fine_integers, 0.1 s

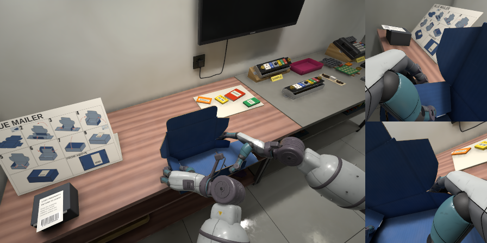R 628 -81 56, 17 82 -54, 98 -20 0, 119, tips 22 -24 146, 30 142 146, 7 140 149. L 648 135 52, 75 -7 -66, -19 -98 -11, 33, tips 22 -33 153, 30 -88 155, 6 -85 154. Base. Camera 276 251 697, 67 -28 -69, -42 -91 -4
62848,-8114,5599,-18048,-14733,-9857,11900,2230,-2351,14561,3040,14199,14589,708,13981,14910,64791,13510,5179,-28197,3449,-12926,3308,2194,-3305,15260,3044,-8788,15483,561,-8517,15370,0,0,0

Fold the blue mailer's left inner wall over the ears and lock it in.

62902,-7949,5397,-18114,-14685,-9931,11900,2255,-2120,14620,3122,14083,14650,668,13481,15010,64839,13498,4937,-28195,3423,-12880,3517,2243,-3068,15318,2944,-8588,15383,562,-8656,15449,3,0,-1
